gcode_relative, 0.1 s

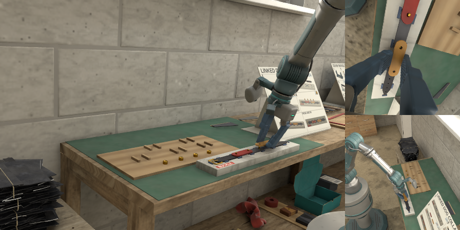R 490 -275 872, 27 0 -96, 96 -1 27, 23. Camera -98 691 1185, 71 -67 -23, -67 -74 8

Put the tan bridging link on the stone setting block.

G91 G1 X0.1 Y-0.1 Z-1.0 A0.0 B0.0 C0.0 S19.3
